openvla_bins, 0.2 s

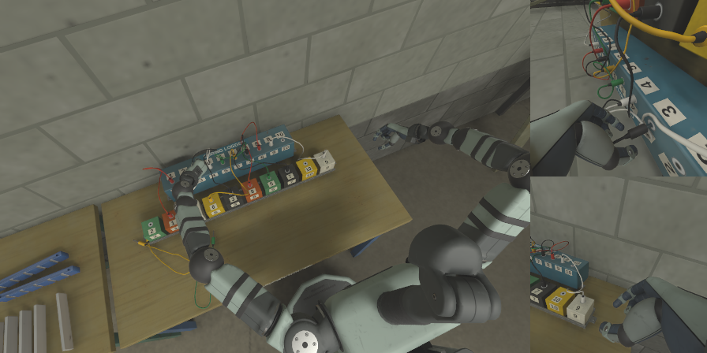R 401 -119 987, -50 53 69, -26 -85 47, 16, tips 12 19 104, 13 59 105, 5 36 62, -8 34 56. L -281 -37 1113, -47 -20 86, -74 62 -26, 15, tips 12 -20 104, 13 -60 105, 5 -36 61, -9 -34 55. Base. Camera 1915, -6 -46 -89

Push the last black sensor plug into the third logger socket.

128 128 128 128 128 128 49 128 128 128 128 128 128 128 128 128 128 128 128 127 125 129 128 128 128 42 129 126 128 128 131 128 128 128 128 128 128 128 128 128 128
